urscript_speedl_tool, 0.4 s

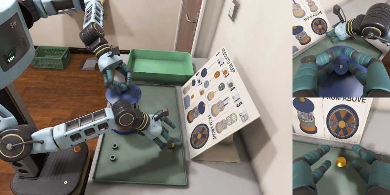R 114 591 433, 76 64 12, 15 0 -99, 42, tips 18 -29 131, 19 29 131, -19 29 131, -19 -30 131. L -61 456 543, 55 62 -56, -71 0 -70, 3, tips 19 12 128, 19 -7 126, -19 -20 130, -19 20 131. Base. Camera 673, 3 68 73, 100 -4 0

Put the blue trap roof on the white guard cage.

speedl(in_tool([0.000, 0.000, 0.000, 0.00, 0.00, 0.00]), a=5) # right
rq_move(157) # right
set_thumb([0.000, 0.000, 0.000]) # right
set_index([0.000, 0.000, 0.000]) # right
set_middle([0.000, 0.000, 0.000]) # right
set_ring([0.000, 0.000, 0.000]) # right
speedl(in_tool([0.000, 0.001, -0.001, 0.00, 0.00, 0.00]), a=5) # left
rq_move(184) # left
set_thumb([0.000, 0.037, 0.009]) # left
set_index([0.000, -0.047, 0.013]) # left
set_middle([0.000, -0.051, 0.014]) # left
set_ring([0.000, 0.052, 0.014]) # left
set_base([0.000, 0.000, 0.000])
